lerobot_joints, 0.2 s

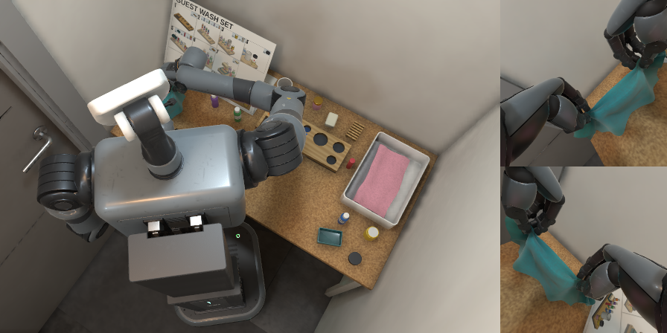R joints 43 26 -66 82 50 -42 1, 562 49 136, 0 0 -100, 50 87 0, 2, tips 17 38 123, 24 56 125, 6 57 125, -13 50 121. L joints -6 14 -40 106 -29 -85 79, 450 150 137, 0 0 -100, -79 -61 0, 1, tips 17 -40 122, 24 -58 125, 6 -56 124, -13 -50 121. Torso joints 855. Base. Camera -257 -120 1408, 36 -5 -93, -13 -99 0
{"right_j1.pos": 42.7, "right_j2.pos": 25.9, "right_j3.pos": -65.9, "right_j4.pos": 82.3, "right_j5.pos": 49.7, "right_j6.pos": -42.4, "right_j7.pos": 1.0, "right_grip.pos": 2, "right_thumb_x.pos": 16.8, "right_thumb_y.pos": 38.3, "right_thumb_z.pos": 122.7, "right_index_x.pos": 24.3, "right_index_y.pos": 56.0, "right_index_z.pos": 124.5, "right_middle_x.pos": 5.6, "right_middle_y.pos": 57.4, "right_middle_z.pos": 124.9, "right_ring_x.pos": -12.8, "right_ring_y.pos": 50.3, "right_ring_z.pos": 121.4, "left_j1.pos": -5.6, "left_j2.pos": 14.3, "left_j3.pos": -39.8, "left_j4.pos": 105.6, "left_j5.pos": -28.7, "left_j6.pos": -84.5, "left_j7.pos": 78.9, "left_grip.pos": 1, "left_thumb_x.pos": 17.3, "left_thumb_y.pos": -40.0, "left_thumb_z.pos": 122.4, "left_index_x.pos": 24.4, "left_index_y.pos": -57.8, "left_index_z.pos": 125.3, "left_middle_x.pos": 5.6, "left_middle_y.pos": -56.4, "left_middle_z.pos": 124.2, "left_ring_x.pos": -12.8, "left_ring_y.pos": -49.6, "left_ring_z.pos": 121.0, "t1.pos": 854.7, "forward.pos": 0.0, "left.pos": 0.0, "turn_left.pos": 0.0}

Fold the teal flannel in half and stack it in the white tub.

{"right_j1.pos": 41.5, "right_j2.pos": 27.9, "right_j3.pos": -64.4, "right_j4.pos": 87.5, "right_j5.pos": 45.8, "right_j6.pos": -45.4, "right_j7.pos": 6.5, "right_grip.pos": 0, "right_thumb_x.pos": 21.8, "right_thumb_y.pos": 70.3, "right_thumb_z.pos": 106.7, "right_index_x.pos": 22.3, "right_index_y.pos": 36.3, "right_index_z.pos": 115.5, "right_middle_x.pos": 5.6, "right_middle_y.pos": 45.8, "right_middle_z.pos": 119.6, "right_ring_x.pos": -13.1, "right_ring_y.pos": 50.9, "right_ring_z.pos": 121.0, "left_j1.pos": -5.8, "left_j2.pos": 15.1, "left_j3.pos": -39.5, "left_j4.pos": 109.7, "left_j5.pos": -27.6, "left_j6.pos": -86.0, "left_j7.pos": 75.1, "left_grip.pos": 0, "left_thumb_x.pos": 21.6, "left_thumb_y.pos": -69.7, "left_thumb_z.pos": 107.3, "left_index_x.pos": 22.5, "left_index_y.pos": -36.3, "left_index_z.pos": 115.8, "left_middle_x.pos": 5.6, "left_middle_y.pos": -46.8, "left_middle_z.pos": 119.3, "left_ring_x.pos": -12.9, "left_ring_y.pos": -49.5, "left_ring_z.pos": 121.0, "t1.pos": 854.7, "forward.pos": 0.3, "left.pos": 0.0, "turn_left.pos": 0.0}
